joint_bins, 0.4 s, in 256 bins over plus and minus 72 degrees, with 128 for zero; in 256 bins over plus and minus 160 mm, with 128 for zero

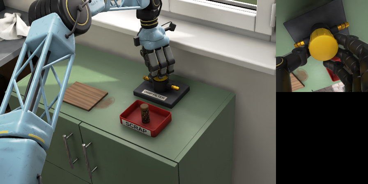R joints -29 66 -27 52 22 69 123, 903 261 910, -4 -8 -100, -41 -91 9, 39, tips 0 -31 175, 30 31 178, 0 31 179, -30 14 174. Torso joints 530. Camera -160 -536 1815, 61 51 -60, 58 -81 -9

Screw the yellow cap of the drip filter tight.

124 135 109 122 150 137 166 40 128 128 128 128 128 128 128 128 128 128 128 128 127
